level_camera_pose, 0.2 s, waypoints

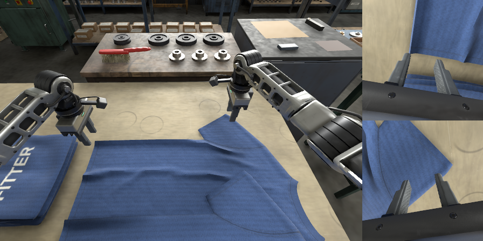R 188 465 443, 0 100 0, 1 0 100, 43. L -306 464 338, 0 100 0, 0 0 -100, 42. Base. Head 0 49. Camera 1346, 0 75 66, 100 0 0
R547616361500600500501500600043 L424616334500600500500500400042 B500500500 E500500

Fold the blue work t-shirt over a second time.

B525500500
